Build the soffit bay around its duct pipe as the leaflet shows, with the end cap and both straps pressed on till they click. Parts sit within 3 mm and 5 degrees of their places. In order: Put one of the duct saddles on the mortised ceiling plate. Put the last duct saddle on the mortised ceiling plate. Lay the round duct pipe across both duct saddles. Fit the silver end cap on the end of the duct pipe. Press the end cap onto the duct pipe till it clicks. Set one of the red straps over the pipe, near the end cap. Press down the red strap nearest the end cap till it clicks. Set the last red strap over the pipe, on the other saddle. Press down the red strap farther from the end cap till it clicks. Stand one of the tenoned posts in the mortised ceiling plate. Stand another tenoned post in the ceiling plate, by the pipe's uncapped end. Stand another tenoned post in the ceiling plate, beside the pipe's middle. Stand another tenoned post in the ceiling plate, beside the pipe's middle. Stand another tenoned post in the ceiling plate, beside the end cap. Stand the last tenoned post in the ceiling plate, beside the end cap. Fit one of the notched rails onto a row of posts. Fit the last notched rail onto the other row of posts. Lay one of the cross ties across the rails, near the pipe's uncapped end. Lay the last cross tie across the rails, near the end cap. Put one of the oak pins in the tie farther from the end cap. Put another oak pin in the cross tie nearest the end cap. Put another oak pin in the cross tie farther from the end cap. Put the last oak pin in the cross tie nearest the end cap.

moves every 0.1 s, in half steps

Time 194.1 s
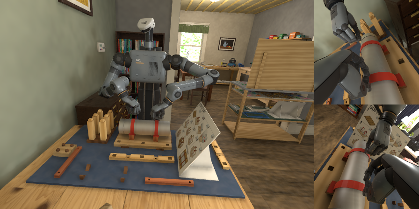C520 R466606481499600501596501470000t516540607i524551608m506544569r487541561e398590554 L505612479501600500598499520000t517461608i524449609m506457575r487460566e601545530

L500516500t501497498i500504498m500500497r500500497
L500518500t501498498i500503498
L500516500t500498499i500502499m500500497r500500497
L501516502500500500500t501496498i500504498m500500497r500499498
L503520501t502489495i499510494r500499498
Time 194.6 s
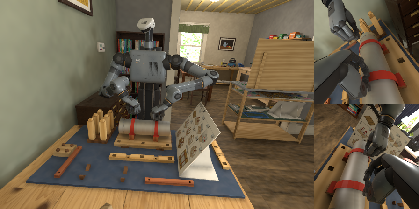C520 R466606481500600501596501470000t516540607i524551608m506544569r487541561e398589554 L504614479500600499598500520000t517460606i524451607m506456570r487459563e600546530

L503522501t503483491i499515489m500500497r500500497
Lm500500497r500500497
L502514499i499514490m500500497
L504508498m500500497r500499497
L502496499m500500497
